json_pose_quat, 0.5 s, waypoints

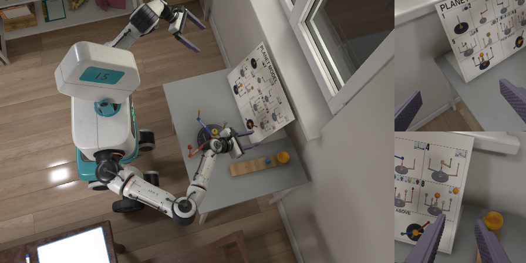R 660 -108 187, 81 24 -53, 27 -96 -2, 49. L 482 402 266, 69 -27 -68, -33 -94 4, 128. Base. Camera 296 -583 1646, 7 35 -93, 99 -14 3
{"right": {"position": [0.660, -0.108, 0.187], "rotation": [0.075, -0.868, -0.113, -0.478], "gripper": 0.049}, "left": {"position": [0.482, 0.402, 0.266], "rotation": [0.084, 0.904, -0.147, 0.393], "gripper": 0.128}, "base": [0.000, 0.000, 0.000]}

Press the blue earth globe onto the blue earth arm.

{"right": {"position": [0.744, -0.185, 0.067], "rotation": [0.036, -0.873, -0.064, -0.483]}, "left": {"position": [0.482, 0.401, 0.266]}}
